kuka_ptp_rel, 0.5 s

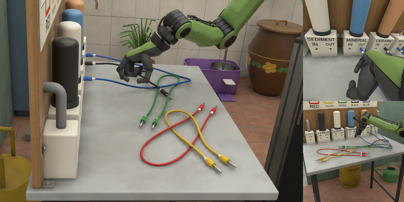R joints 7 25 104 -81 80, 529 -350 847, 33 21 -92, 37 -93 -8, 13, tips 17 28 107, 17 67 108, 6 43 74, -10 40 66. Torso joints 720. Base. Camera 1357 443 1317, -69 -59 -41, -68 73 9

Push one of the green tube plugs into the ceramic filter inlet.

PTP_REL {A1 -0.09, A2 -10.38, A3 -3.71, A4 12.35, A5 -25.26}
GRIP(12.5)
